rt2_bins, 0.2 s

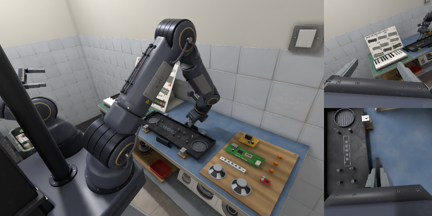R 505 -242 25, 13 43 -89, 96 -29 0, 11. L 216 486 297, 87 -44 -22, -49 -78 -38, 110. Base. Camera -137 -533 546, 70 51 -51, 54 -84 -10

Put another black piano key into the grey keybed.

0 128 130 144 128 128 126 255 128 128 128 128 128 128 0 128 128 128
